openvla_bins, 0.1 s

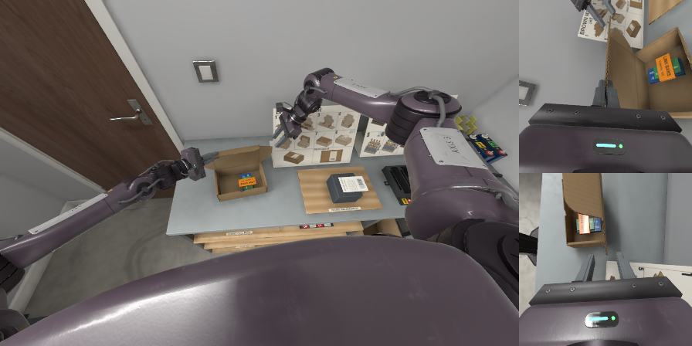R 73 -140 748, -49 53 69, -21 -84 50, 40. L -176 -70 690, 65 -40 65, 12 89 43, 2. Base. Head -12 58. Camera 780, 0 -53 -85

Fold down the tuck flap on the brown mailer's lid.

128 128 128 128 128 128 93 128 128 128 128 128 128 70 128 128 128 128 128
